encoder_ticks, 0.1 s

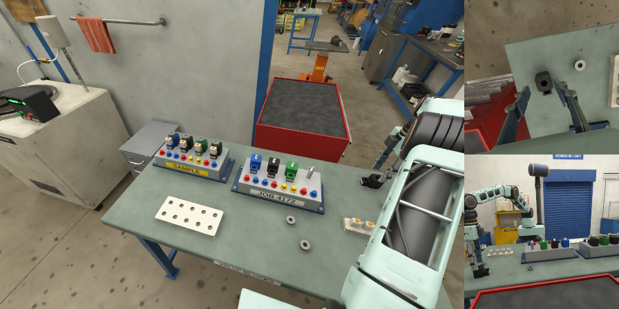R joints 19 58 -11 51 9 72 58, 638 -267 78, -1 0 -100, -100 -8 1, 60. Torso joints 399. Base. Head 17 44. Camera -1 158 640, 69 21 -69, 29 -96 0
2264,2710,1925,2624,2154,2870,2703,60,399,0,0,2048,2238,2546

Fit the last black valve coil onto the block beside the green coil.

2263,2711,1925,2628,2154,2864,2702,60,399,0,0,2048,2238,2546
